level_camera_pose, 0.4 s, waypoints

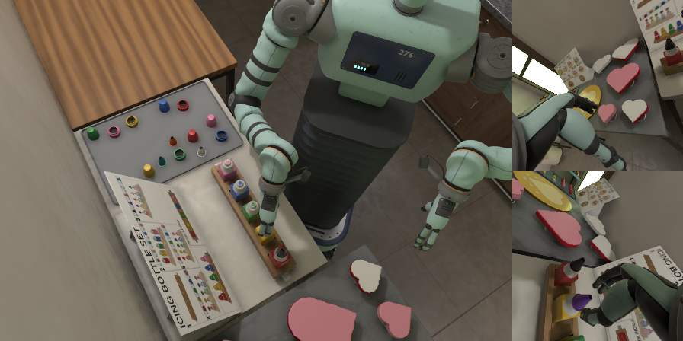R 95 988 334, 0 100 0, -24 0 -97, 37, tips 12 14 104, 18 64 105, 3 64 105. L 460 892 297, 0 100 0, 31 0 95, 81, tips 13 10 103, 18 -89 104, 3 -90 105. Base. Camera 1137, 6 90 44, 100 -7 0
R524747333500600500476500403037t500500500i500500500m500500500 L615723324500600500531500595081t500500500i500500500m500500500 B500500500

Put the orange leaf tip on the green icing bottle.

R497747362500600500476500403037
